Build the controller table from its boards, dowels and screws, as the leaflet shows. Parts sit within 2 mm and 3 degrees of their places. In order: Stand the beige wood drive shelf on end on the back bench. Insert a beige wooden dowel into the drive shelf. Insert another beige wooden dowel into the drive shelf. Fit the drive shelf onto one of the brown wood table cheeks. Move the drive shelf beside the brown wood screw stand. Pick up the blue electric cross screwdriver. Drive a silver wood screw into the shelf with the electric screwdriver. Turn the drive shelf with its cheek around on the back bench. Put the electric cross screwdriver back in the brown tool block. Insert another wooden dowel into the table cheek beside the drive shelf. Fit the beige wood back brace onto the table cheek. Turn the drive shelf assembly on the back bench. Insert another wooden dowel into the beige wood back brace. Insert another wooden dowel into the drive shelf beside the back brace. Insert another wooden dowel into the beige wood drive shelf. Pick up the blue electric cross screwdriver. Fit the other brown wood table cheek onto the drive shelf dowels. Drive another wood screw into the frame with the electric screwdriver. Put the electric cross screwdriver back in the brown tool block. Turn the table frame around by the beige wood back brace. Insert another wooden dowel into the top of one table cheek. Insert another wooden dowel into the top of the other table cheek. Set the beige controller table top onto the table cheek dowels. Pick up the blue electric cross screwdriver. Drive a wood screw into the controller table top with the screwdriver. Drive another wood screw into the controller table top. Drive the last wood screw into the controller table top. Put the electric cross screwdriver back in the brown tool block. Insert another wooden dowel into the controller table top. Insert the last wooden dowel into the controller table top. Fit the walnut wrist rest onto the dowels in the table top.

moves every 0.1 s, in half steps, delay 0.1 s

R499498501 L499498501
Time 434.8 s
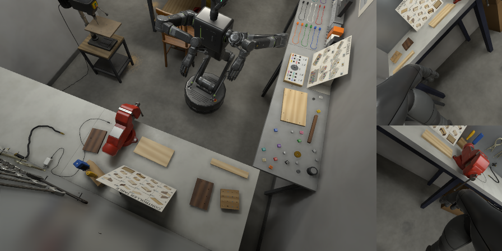C566 R501801507500600500442500419096t515488623i521606624m504606625r487607622l472604602e451748573 L583791491500600500558500582096t515512623i521394624m504394625r487393622l472396602e669759540

R499494501 L499492501
R499480501e504486502 L499480501e501476507
R500464503e504470504 L497466503e503458509
R498450504e507460507 L498452504e503450506
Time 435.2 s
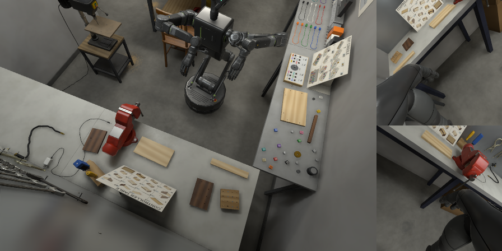C566 R501799507500600500442500419096t515488623i521606624m504606625r487607622l472604602e451747574 L583788491500600500558500582096t515512623i521394624m504394625r487393622l472396602e669757540

R497454503e506460506 L498452504e503456500
R497456500e507460504 L499454501e501458499
R499462499e506462503 L496460498e503460500
R499466501e506466503 L496464498e503462500
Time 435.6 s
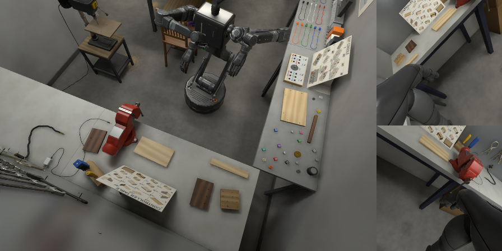C566 R501789507500600500442500419096t515488623i521606624m504606625r487607622l472604602e452739575 L584778492500600500558500582096t515512623i521394624m504394625r487393622l472396602e669747540

R497464500e504466502 L497462500e503464500
R497462500e504464502 L497460500e503462500
R497462500e504462502 L497462500e503460500
R499462501e504462502 L497462500e503458500
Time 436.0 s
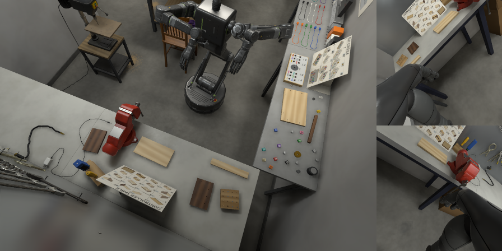C566 R501781507500600500442500419096t515488623i521606624m504606625r487607622l472604602e453731576 L583771491500600500558500582096t515512623i521394624m504394625r487393622l472396602e669739540

R499460501e503462500 L496460501e501456501
R499464501e503464500 L496462501e501456501
R497474500e501468499 L497470500e503456506
R497488500 Le503470506
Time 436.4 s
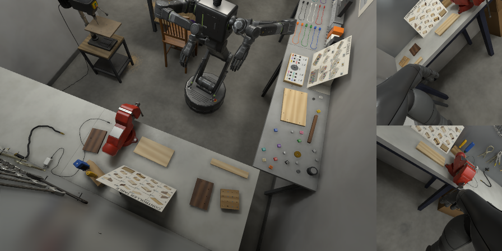C566 R501774507500600500442500419096t515488623i521606624m504606625r487607622l472604602e453723577 L583763491500600500558500582096t515512623i521394624m504394625r487393622l472396602e669730539

hold
hold
hold
hold
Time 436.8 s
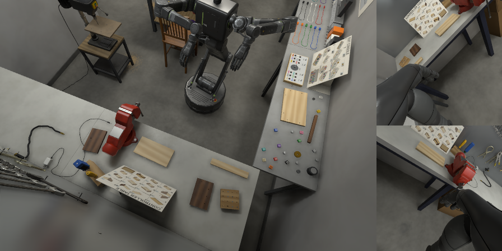C566 R501773506500600500442500419096t515488623i521606624m504606625r487607622l472604602e453721576 L583762491500600500558500582096t515512623i521394624m504394625r487393622l472396602e670726540

R497496503
R497500506496498498500t500505501i500495501m500495500r500495500l500497502 L493502498500502500500
R495510510489492494500t500510501i500490501m500489500r500489500l500492504 L485512487501506501500
R497522511481486488500t500511501i500488501m500488500r500488500l500491504 L471524472504512504500
R498530510475482485500t500513500i500488500m500488500r500488500l501492504 L457538458507518504500
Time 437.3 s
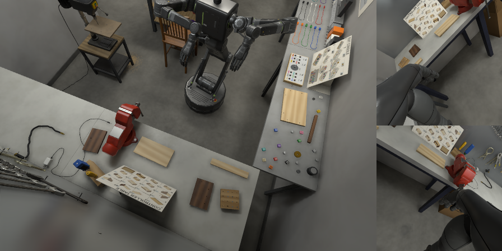C566 R501774507502600497444498417092t515493624i521599625m504601625r488601622l472601604e451722578 L582764490499600500559500580096t515512623i521394624m504394625r487393622l472396602e669727538

R503534506472480482500t500512500i500489500m500488500r500488500l501494503 L446550446507522507500
R506534497474480481500t500512500i500489500m500488500r500488500l500490502 L441556440507524507500
R509536495477478478500t500513500i500489500m500488500r500488500l500490501 L438556438504524507500
R509538492479478475500t500511500i500489500m500488500r500488500l500489500 L437556436503524506500
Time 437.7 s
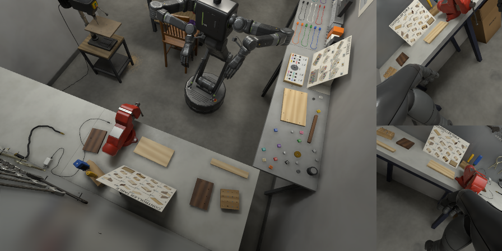C566 R503781507515597479455488412061t515509624i521584626m504585625r488585622l473589609e441732585 L572773479495600506571499571096t515512623i521394624m504394625r487393622l472396602e663740522

R510540490481478474500t500510500i500488500m500488500r500488500l500488500 L435556437498522504500
R512540489482478473500t500509500i500493500m500490500r500495500l500487500 L434556439497522503500
R512540489485480470500t500507500i500494500m500495500r500495500l500495500 L434556442497522503500
R510540488490482466500t500503500i500496500m500497500r500496500l500496500 L435556443496520501500
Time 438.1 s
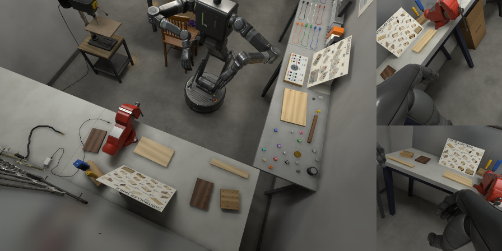C566 R506789505536589471467483407033t515522625i521570626m504570625r488571622l472573609e435746592 L559786466493599509582501558096t515512623i521394624m504394625r487393622l472396602e648765507

R512540486494482464500t500501499i500497499 L436556442493518501500
R513542485500484465500t501511497i500493498m500496499 L438556443492518500500
R515542486504486463500t500501500i501500500m500499500 L435558443490518498500
R516540488509490463500i500502501m500501500 L435558443489518497500
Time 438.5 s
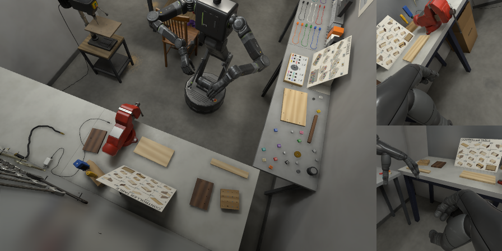C566 R510798501560576474476486404023t515528623i521565625m504566625r488567622l472570609e433758595 L546799453494600507589503545096t515512623i521394624m504394625r487393622l472396602e631777500

R513538490512494464500 L436556445489518497500
R512536492515498466500m500501500 L435556446487516495500
R511532495518502467500 L438556449486516494500
R511528497521504467500e519446459 L440552452485514493500
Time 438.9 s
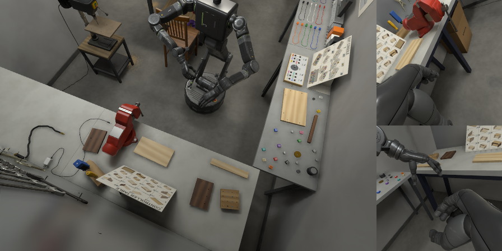C566 R514806499579559483479501402025t515527624i521567626m504567625r488567622l472569609e435760592 L532812441497600502595502533096t515512623i521394624m504394625r487393622l472396602e613782495

R507528499521506469500 L452542461486510494500
R503524497521510472500 L465530469487508495500
R504522502523512472500e523474469 L482516481492504497500e473498501
R508522509525514471500e512508486 L493504493e486494497
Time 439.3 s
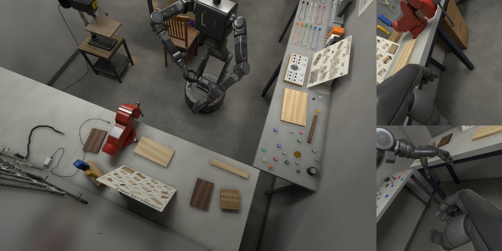C566 R515811498590542487477520405025t515527624i521567626m504567625r488567622l472569609e441746582 L521822432502600494597500524096t515512623i521394624m504394625r487393622l472396602e598782494

R505520509523516472500 L497496500497500500500
R505518509522516474500
R504520510522516474500 L500498503
R504514510522518474500
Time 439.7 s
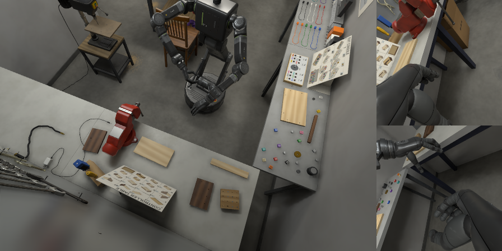C566 R517816498595525483473541413025t515527624i521567626m504567625r488567622l472569609e443749580 L520823430502600491597500523096t515512623i521394624m504394625r487393622l472396602e596781493

R504512510522520477500
R503512511522520477500
R502510514520522475500
R504508516519522476500
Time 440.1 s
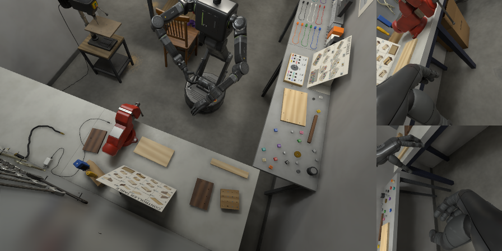C566 R517819499595512473471560425025t515527624i521567626m504567625r488567622l472569609e440756584 L520823430502600491597500523096t515512623i521394624m504394625r487393622l472396602e596782493

R502508514520524478500
R501508516520524478500
R501508516519526476500
R500506517519526476500e501502499
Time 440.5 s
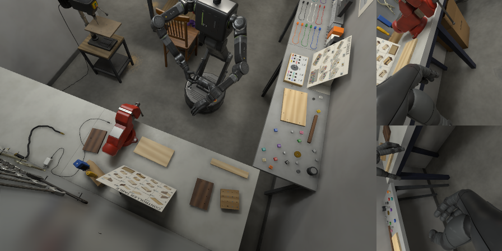C566 R518820501591501458471575440025t515527624i521567626m504567625r488567622l472569609e442753581 L521823430502600491597500523096t515512623i521394624m504394625r487393622l472396602e596782493

R498506518518526478500e499502501
R498504518519526479500
R498502518519526479500e500500500
R498500518516528479500e493512510
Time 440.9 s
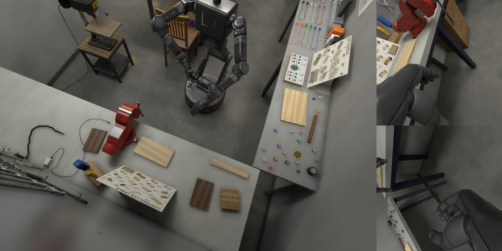C566 R517822504580494441474586457025t515527624i521567626m504567625r488567622l472569609e443752580 L520823430502600491597500523096t515512623i521394624m504394625r487393622l472396602e596782493

R497502520516528479500e494514508
R497502520516528479500
R495500521515530481500
R495496521516530482500e497510506
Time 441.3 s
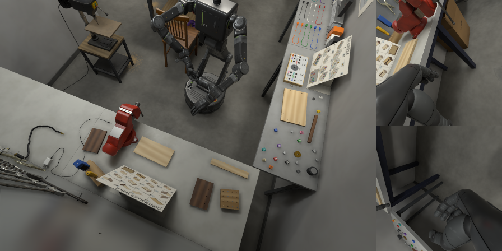C566 R516823507565492425480594473025t515527624i521567626m504567625r488567622l472569609e442754582 L520823430502600491597500523096t515512623i521394624m504394625r487393622l472396602e596782493

R494496522516530482500e490520515
R492496524515530481500e494518511
R489496527513530482500
R487492527515532483500
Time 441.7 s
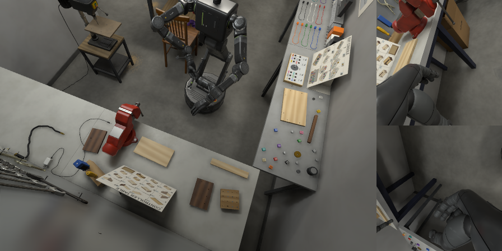C566 R513823510546494411489599488025t515527624i521567626m504567625r488567622l472569609e440756583 L520823430502600491597500523096t515512623i521394624m504394625r487393622l472396602e596782493

R487494527513530485500
R488494522510524488500
R490496518507518490500
hold
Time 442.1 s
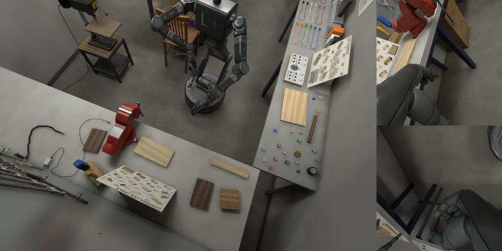C566 R510822515526499404498600498025t515527624i521567626m504567625r488567622l472569609e440757584 L520823430502600491597500523096t515512623i521394624m504394625r487393622l472396602e596782493

hold
hold
hold
R500496503 L500496503
R501494504 L500494506
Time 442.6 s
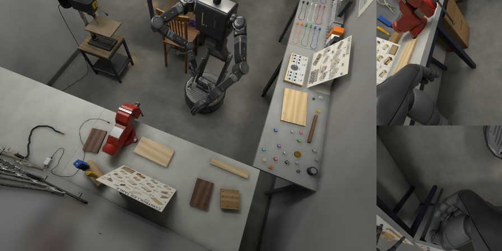C566 R509822516522500403500600500025t515527624i521567626m504567625r488567622l472569609e440757585 L520823430502600491597500523096t515512623i521394624m504394625r487393622l472396602e596782493

hold
hold
L500496503
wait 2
B501501499
B504505496
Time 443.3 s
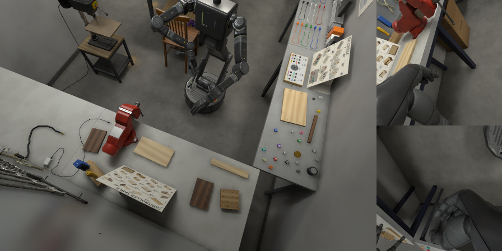C566 R509821516523500403500600500025t515527624i521567626m504567625r488567622l472569609e440757585 L520823430502600491597500523096t515512623i521394624m504394625r487393622l472396602e596782493

B508511492
B512517488
R502500496 B517522483
B522527479
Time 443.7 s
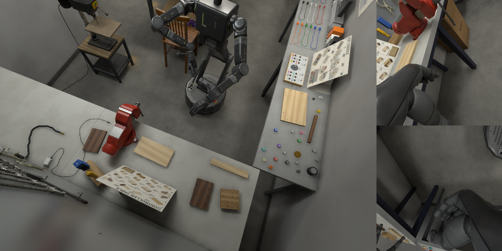C566 R509821513520500402500600500025t515527624i521567626m504567625r488567622l472569609e441757582 L518822427502600491598500521096t515512623i521394624m504394625r487393622l472396602e595782487

B525532475
B528537472
B532541468
B536545465
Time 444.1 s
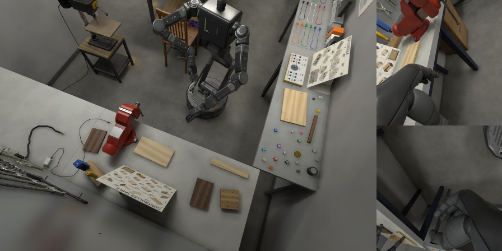C566 R507821499513500401500600500025t515527624i521567626m504567625r488567622l472569609e444757574 L510823413501600491599500514096t515512623i521394624m504394625r487393622l472396602e591782468

B538548463
B541551461
B543553459
B544555458
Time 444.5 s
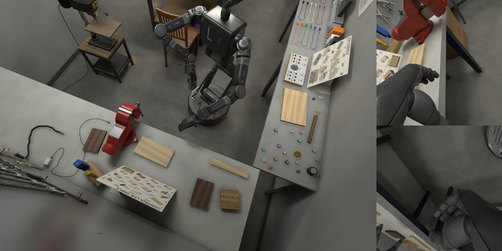C566 R503821479502500400500600500025t515527624i521567626m504567625r488567622l472569609e448757560 L496823393500600491600500503096t515512623i521394624m504394625r487393622l472396602e583782439

B544556457
B545556457
B545556456
B544554458
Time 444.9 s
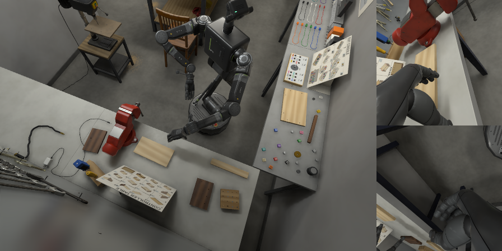C566 R494821456489500401500600500025t515527624i521567626m504567625r488567622l472569609e451757544 L476823371499600491599500489096t515512623i521394624m504394625r487393622l472396602e569782406

B542552459
B541551460
B539549462
B537546465
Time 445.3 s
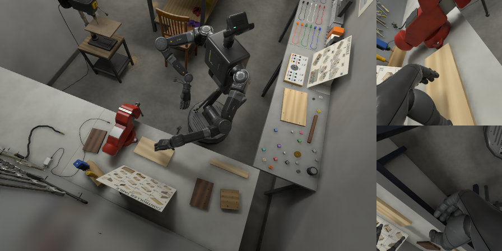C566 R483821436476500403500600500025t515527624i521567626m504567625r488567622l472569609e452757529 L455823354498600491597500477096t515512623i521394624m504394625r487393622l472396602e551782376

B533542468
B530538471
B526534474
B522528478
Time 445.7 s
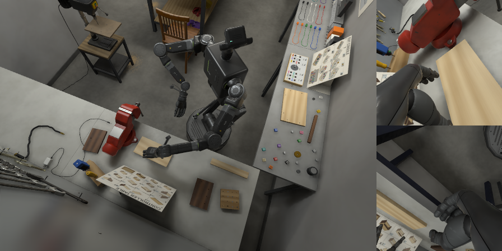C566 R473821420467500406500600500025t515527624i521567626m504567625r488567622l472569609e451757516 L437823342497600492594500467096t515512623i521394624m504394625r487393622l472396602e535782354

B518523482
B513518486
B508512491
B505506496
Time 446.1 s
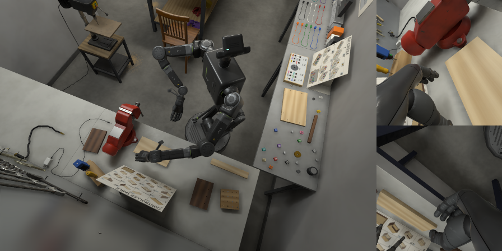C566 R467821412461500408500600500025t515527624i521567626m504567625r488567622l472569609e450757509 L426823336497600492592500462096t515512623i521394624m504394625r487393622l472396602e524782343

hold
hold
hold
hold
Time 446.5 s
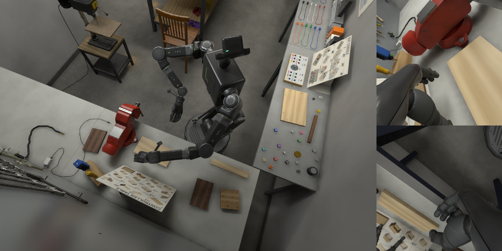C566 R466821411461500408500600500025t515527624i521567626m504567625r488567622l472569609e450757508 L424823336497600492592500461096t515512623i521394624m504394625r487393622l472396602e523782341

hold
hold
hold
hold
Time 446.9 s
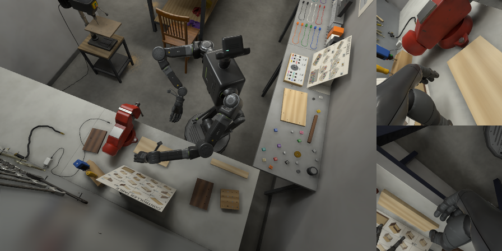C566 R466821411461500408500600500025t515527624i521567626m504567625r488567622l472569609e450757508 L424823335497600492592500461096t515512623i521394624m504394625r487393622l472396602e523782341

hold
hold
R499516496 L501516501
R495536489 L500536503
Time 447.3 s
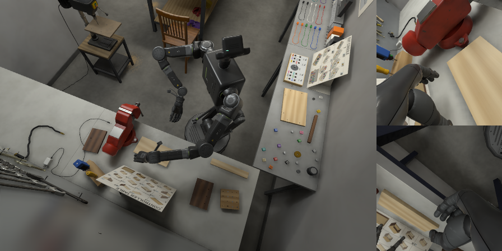C566 R466821411461500408500600500025t515527624i521567626m504567625r488567622l472569609e450757508 L424823335497600492592500461096t515512623i521394624m504394625r487393622l472396602e523782341

R489562480 L498552504
R487576474 L500556503
R487572474 L500550503
R487556474 L501538504
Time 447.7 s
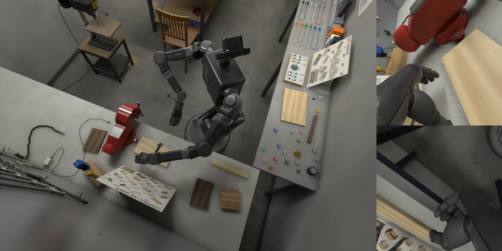C566 R464833407461500408500600500025t515527624i521567626m504567625r488567622l472569609e452766504 L424833335497600492592500461096t515512623i521394624m504394625r487393622l472396602e522785344

R488530473500502500500 L504526507
R488512473 L510518513500498500500
R489502474 L514510523
R489500477e503502483 L518502533500496500500
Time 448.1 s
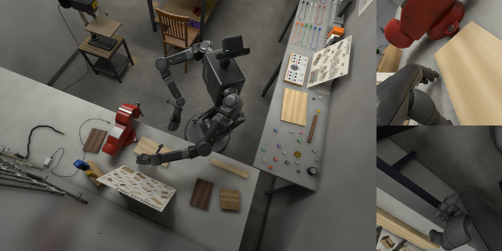C566 R461841400460500408500600500025t515527624i521567626m504567625r488567622l472569609e454772499 L424839337497600492592500462096t515512623i521394624m504394625r487393622l472396602e523788345

R493498487e502504493 L521496543500496500500
L526498550500496500500
R503496503 L527498552
L524496552t502501500
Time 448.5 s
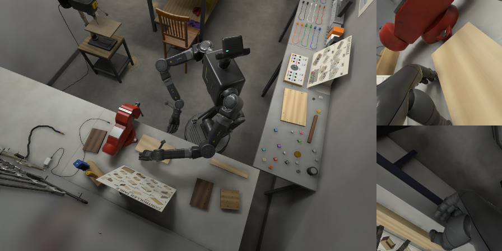C566 R459842397460500408500600500025t515527624i521567626m504567625r488567622l472569609e454773497 L428840344497600492593500464096t514512623i520394624m504394625r487393622l472396602e529792343

L524498552i501500500
L523498553t503501500
L521498551
L523498553t503500500
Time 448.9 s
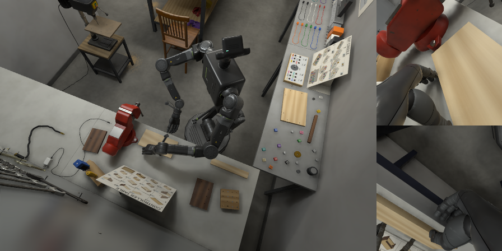C566 R459841397460500408500600500025t515527624i521567626m504567625r488567622l472569609e454773497 L433840354497600492594500465096t514512623i521395624m504394625r487393622l472396602e534794343

L524498552
L524498552
L523498550
L521498551
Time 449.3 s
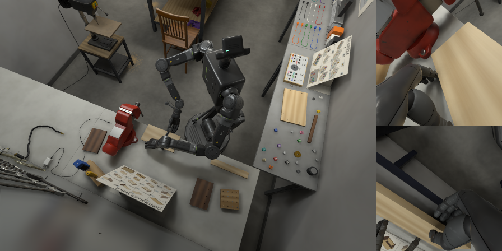C566 R459841397460500408500600500025t515527624i521567626m504567625r488567622l472569609e454773497 L438840365497600492594500465096t515512623i521394624m504394625r487393622l472396602e537797343

L520498547e507504502
L519498543
L516496532
L513498529
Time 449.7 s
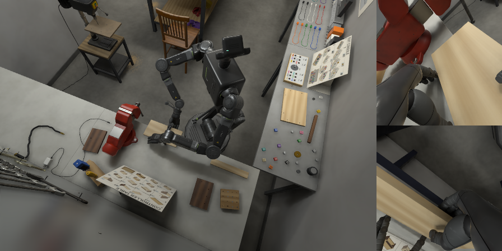C566 R459841397460500408500600500025t515527624i521567626m504567625r488567622l472569609e454773497 L441840374497600492594500465096t516512623i521394624m504394625r487393622l472396602e538798343

L511498523
L508498520
L505498514t500500499
Lt499500500
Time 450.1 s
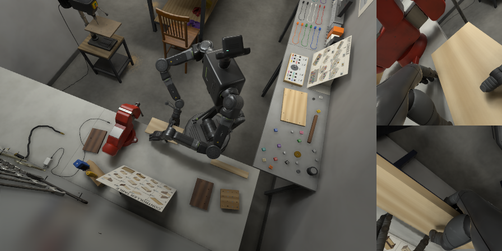C566 R459841397460500408500600500025t515527624i521567626m504567625r488567622l472569609e454773497 L444840379497600492594500465096t516512623i521394624m504394625r487393622l472396602e539800344

Lt500500499
Lt501500500
Lt500500501
Lt500499501
hold
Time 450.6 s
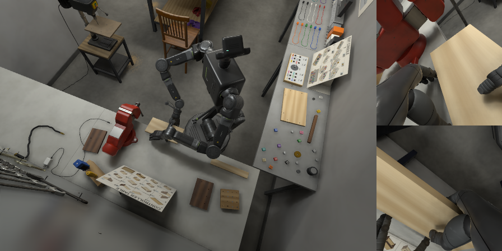C566 R459841397460500408500600500025t515527624i521567626m504567625r488567622l472569609e454773497 L444840379497600492594500465096t515512623i521394624m504394625r487393622l472396602e539800344

Rt500501500i500498500m500499500r500498500l500499500 Lt500499500
Rt500505500i500494500m500495500r500495500l500495500 L501496501
Rr500494500 Lt500501500
Rt500504500i500499499m500500499r500500499l500495500 Li501501500
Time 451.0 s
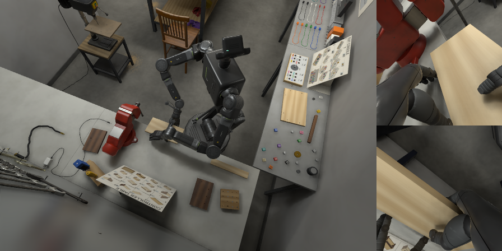C566 R459842397460500408500600500023t515528624i521566626m504566625r487566622l472568609e454773497 L444840379497600492594500465096t515512623i521394624m504394625r487393622l472396602e539800344

Rt500504500i500501499m500502499l500495500
Rt500504500m500502500r500502500l500497500 Li500501500
Rt500504500l501500500 Li500502501
Rt500504500 Li500504501
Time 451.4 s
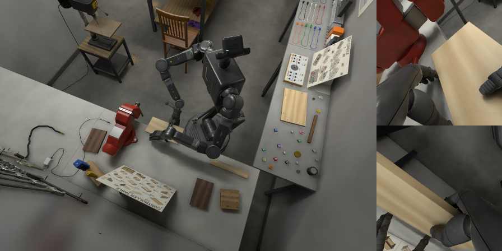C566 R459842397460500408500600500017t515534624i521565625m504566625r487566621l472563609e454773497 L444840379497600492594500465096t515512623i522395624m504394625r487393622l472396602e539800344

Rt500504500i500501500
Rt500504500
Rt500502499i500499500m500499500r500499500 Li500501500
Rt502520491i499489497m500494498r500497499l500498499 Li500502500
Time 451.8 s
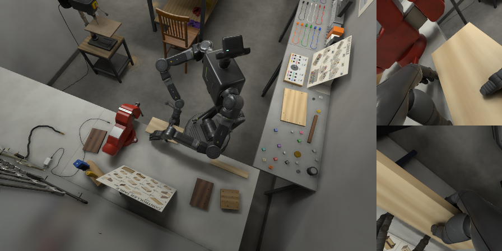C566 R459841397460500408500600500014t515537625i521566625m504566625r487566622l473565610e454773497 L444840379497600492594500465096t515513623i521399625m504394625r487393622l472396602e539800344

Rt505535480i499480493m500489496r500494498l500497499 Li500502501
Rt506541474i499476490m501487495r501493498 Li500498500
Rm501488495 Li500494499
hold
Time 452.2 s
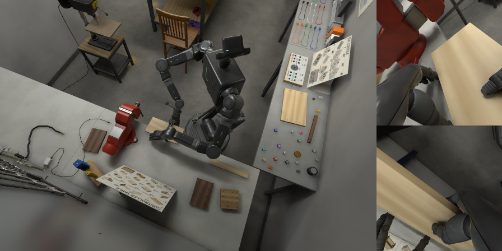C566 R459841397460500408500600500009t515540623i521564625m504564625r487565622l472565609e454773497 L444840379497600492594500465096t515513623i521400626m504394625r487393622l472396602e539800344

Rl501496499 Li500497499
Rr500493498
Rt506539475m500488495
hold
